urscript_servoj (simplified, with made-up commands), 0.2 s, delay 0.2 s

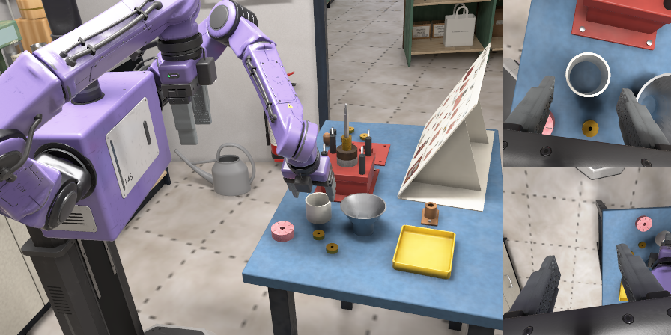R joints 154 45 71 110 95 128 -163, 340 -152 368, 0 0 -100, 0 100 0, 66. L joints 126 0 46 88 -32 -95 -4, 497 81 89, 6 46 -88, 99 -14 0, 72. Torso joints 668. Base. Camera 634 -855 710, -24 83 -50, 97 22 -11
right: servoj([2.6928, 0.7792, 1.2394, 1.9151, 1.6531, 2.2411, -2.8439])
right: rq_move(77)
left: servoj([2.2076, -0.0049, 0.7977, 1.5425, -0.5542, -1.6643, -0.0658])
left: rq_move(61)
set_torso([0.668])
set_base([0.000, 0.000, 0.0000])

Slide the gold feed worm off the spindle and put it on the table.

right: servoj([2.6930, 0.7772, 1.2405, 1.9142, 1.6539, 2.2412, -2.8427])
left: servoj([2.2713, 0.1652, 0.8361, 1.6823, -0.6870, -1.6551, -0.2200])
left: rq_move(162)
set_base([0.000, 0.000, -0.0004])
